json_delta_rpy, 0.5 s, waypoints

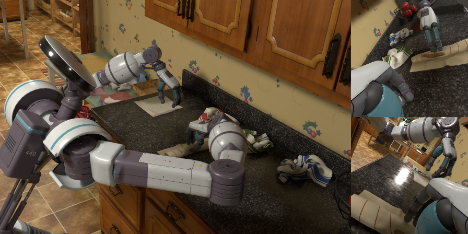R 682 -93 960, 3 26 -96, 11 96 26, 23, tips 22 36 153, 30 79 155, 6 80 154. L 751 192 1036, 0 0 -100, -42 91 0, 45, tips 21 -26 153, 30 -91 155, 6 -91 154. Base. Camera -399 -1274 1957, 56 68 -47, 79 -61 6

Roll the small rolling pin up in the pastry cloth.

{"right": {"position": {"x": -0.3, "y": -7.6, "z": -6.8}, "rotation": {"roll": 17.1, "pitch": -1.9, "yaw": -0.3}, "grip": 0.18, "thumb": {"thumb_x": 0.0, "thumb_y": 0.4, "thumb_z": 0.4}, "index": {"index_x": 0.0, "index_y": -0.6, "index_z": 0.2}, "middle": {"middle_x": 0.0, "middle_y": -1.4, "middle_z": 0.0}}, "left": {"position": {"x": 0.3, "y": 0.2, "z": 0.3}, "thumb": {"thumb_x": 0.1, "thumb_y": 0.3, "thumb_z": 0.0}, "index": {"index_x": 0.0, "index_y": -0.1, "index_z": 0.0}, "middle": {"middle_x": 0.0, "middle_y": -0.1, "middle_z": 0.0}}}
